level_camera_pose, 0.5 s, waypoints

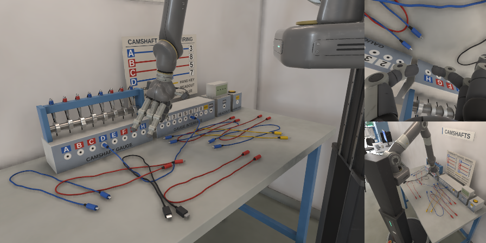R -107 312 901, -20 97 9, -40 0 -92, 26, tips 0 -26 158, 30 119 162, 0 23 160, -30 124 158. Base. Camera 1255, -1 33 95, 100 4 0
R473578475480597509460500408026t500500500i500500500m500500500r500500500 B500500500

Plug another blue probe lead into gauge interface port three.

R487583490474596509470500405026i500506495r500502499
